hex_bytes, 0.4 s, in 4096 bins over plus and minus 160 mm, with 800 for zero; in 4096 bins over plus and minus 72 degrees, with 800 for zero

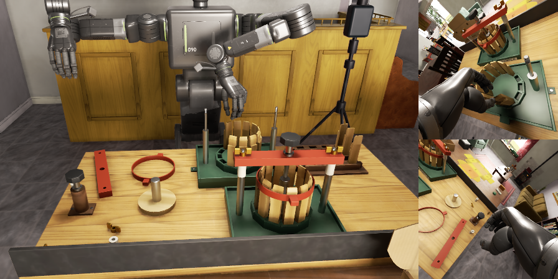R -438 298 1032, 0 100 0, 32 0 -95, 30, tips 15 24 124, 21 69 125, 4 69 125, -12 70 122, -28 72 109. L 83 478 1115, 1 100 1, -59 -1 81, 19, tips 15 -30 125, 23 -64 126, 7 -64 125, -10 -39 64, -22 -39 59. Base. Camera 674, 0 46 89, 100 0 0

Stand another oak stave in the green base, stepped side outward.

8048017FE800800800B048008008008008008008008008008008008008008008004C55AB5FA80480089BCC38008008008008008008008008008037F380A800800800800800800
